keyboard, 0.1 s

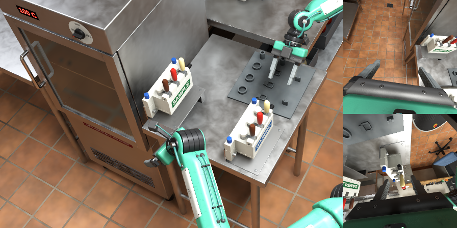R 191 1334 1098, -37 72 -59, 84 -1 -54, 60. L -214 1232 778, -49 77 42, 65 0 76, 110. Camera 2398, -12 80 59, 99 15 0

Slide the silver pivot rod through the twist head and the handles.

esc
